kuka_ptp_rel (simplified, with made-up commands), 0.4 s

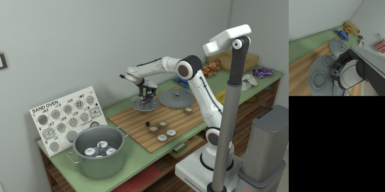R joints -8 29 89 -64 78 83, 690 -46 156, 0 -1 -100, 20 -98 1, 20, tips 21 46 176, 34 88 178, 9 88 177, -15 61 80, -31 59 72. Torso joints 470. Base. Camera -504 925 1110, 67 -54 -51, -64 -77 -2

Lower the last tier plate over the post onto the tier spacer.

PTP_REL {A1 -8.10, A2 -8.79, A3 8.79, A4 0.89, A5 -5.62, A6 -3.88}
GRIP(5.9)
